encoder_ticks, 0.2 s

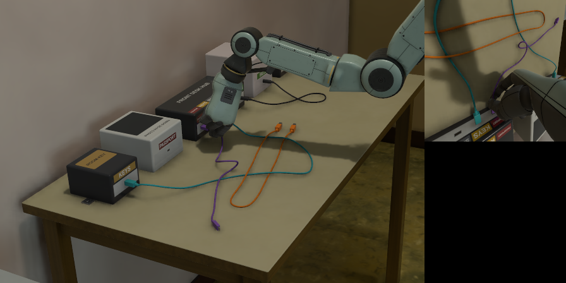R joints 25 27 79 7 -80 -120, 680 -288 50, 39 -64 -66, 20 76 -62, 0, tips 30 61 143, 28 79 151, 7 49 77, -13 45 71. Torso joints 665. Base. Camera 746 1461 805, -3 -91 -42, -100 6 -5
2329,2350,2942,2133,1134,683,0,30,61,143,28,79,151,7,49,77,-13,45,71,665,0,0,2048

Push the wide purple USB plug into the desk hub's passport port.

2341,2361,2926,2160,1144,676,0,29,69,140,27,68,148,7,49,77,-13,45,70,665,0,0,2048
